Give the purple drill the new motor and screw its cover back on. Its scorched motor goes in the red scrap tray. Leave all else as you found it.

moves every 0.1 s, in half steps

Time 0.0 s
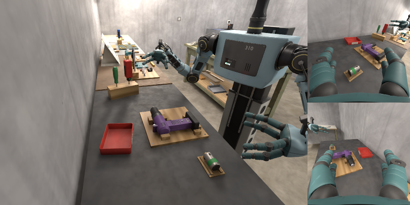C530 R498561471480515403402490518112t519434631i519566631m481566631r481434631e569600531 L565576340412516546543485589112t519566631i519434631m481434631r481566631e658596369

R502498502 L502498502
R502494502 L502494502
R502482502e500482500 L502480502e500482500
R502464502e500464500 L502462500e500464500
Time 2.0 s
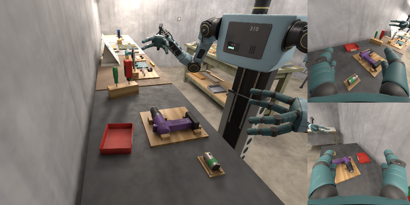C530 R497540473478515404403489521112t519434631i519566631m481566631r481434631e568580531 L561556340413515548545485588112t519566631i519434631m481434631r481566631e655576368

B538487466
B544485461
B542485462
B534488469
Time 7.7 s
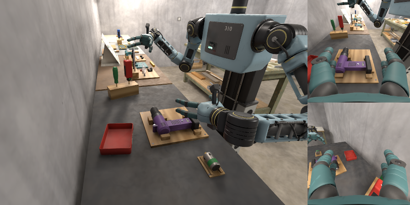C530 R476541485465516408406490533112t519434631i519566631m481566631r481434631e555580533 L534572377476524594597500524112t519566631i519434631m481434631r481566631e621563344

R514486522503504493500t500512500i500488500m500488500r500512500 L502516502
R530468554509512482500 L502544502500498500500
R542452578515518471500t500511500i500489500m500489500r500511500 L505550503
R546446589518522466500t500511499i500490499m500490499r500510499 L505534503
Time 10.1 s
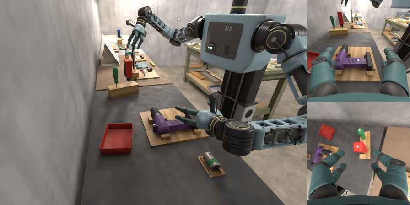C530 R464547507468582453451528583063t519460631i519539631m481539631r481461631e538542564 L534580377476524594597500525112t519566631i519434631m481434631r481566631e622564346

hold
R504498499 L504498499
R506498499
L504498499
hold
R502498502
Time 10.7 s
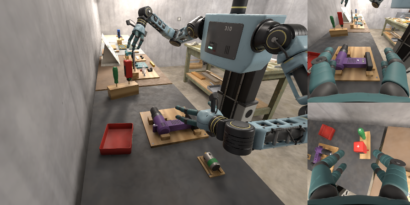C530 R464547507468582453451528583063t519460631i519539631m481539631r481461631e539542564 L535580377476524594597500525112t519566631i519434631m481434631r481566631e622564346

hold
hold
R497504492507498495500
R491512481520496486500
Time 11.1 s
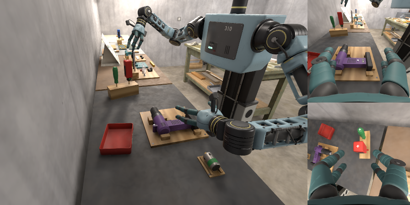C530 R464547506470584455451527583063t519460631i519539631m481539631r481461631e538541564 L535580377476524594597500525112t519566631i519434631m481434631r481566631e622564346

R483520473529496481500
R480522469535496480500
R480524469535496480500
R482522469535496480500
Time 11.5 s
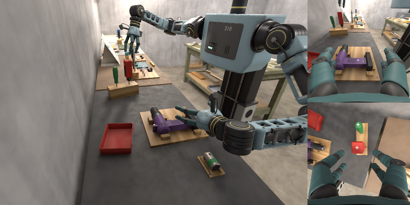C530 R460552501483595474452515586063t519460631i519539631m481539631r481461631e527524564 L535580377476524594597500525112t519566631i519434631m481434631r481566631e622564346

R482524469535498478500
R482524469535498478500
R483528471531496480500e435414432
R485538474526496485500
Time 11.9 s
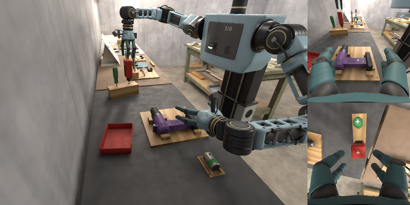C530 R457557496497600494451504587063t519460631i519539631m481539631r481460631e515504554 L535580377475524594597500525112t519566631i519434631m481434631r481566631e622564346

R491552483517498491500
R497568492t500501500i500499500m500499500r500501500
R502572500502500500500t500505500i500495500m500495500r500505500
R504572501
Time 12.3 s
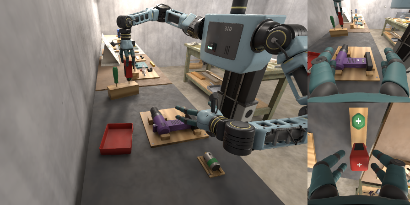C530 R456569494501600500451500587058t519463631i519537631m481537631r481463631e509501548 L535580377475524594597500525112t519566631i519434631m481434631r481566631e622564346

R502564502t500502500i500498500m500498500r500502500
R502560502t500508499i500487498m500487498r500513498
R502542500t500501500i500498500m500498500r500502500
R502522502t500508500i500489499m500489499r500511499
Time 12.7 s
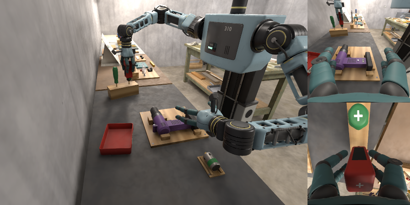C530 R456579494500600500451500587046t519468631i519530630m481530630r481470630e508503547 L535580377476524594597500525112t519566631i519434631m481434631r481566631e622564346

R502506502t500498501i500504501m500504501r500496501
Rt500501500i500500501m500500501r500500501
Rt500505500i500496500m500496500r500499500
Rt500505500i500495500m500495500
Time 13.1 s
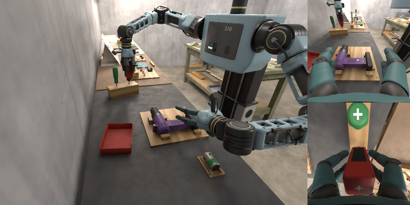C530 R456580495500600500451500587040t519471631i519528631m481528631r481470631e508503547 L535580377476524594597500525112t519566631i519434631m481434631r481566631e622564346

Rt500505500i500495500m500495500
Rt500501500i500499500m500499500r500501500
Rt500512497i500482495m500482495r500518496
Rt500523492i500467486m500467486r500534488
Rt500529487i500458478m500459478r500541480
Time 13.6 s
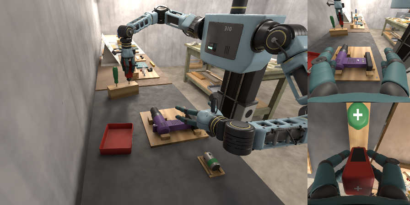C530 R456580495500600500451500587035t519474631i519526631m481525631r481473631e508503547 L535580377476524594597500525112t519566631i519434631m481434631r481566631e622564346

Rt500528488
hold
hold
Rt499523491i500463482m500463482r500535484
Rt499518494i500470487m500470487r500528489
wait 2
R502468500
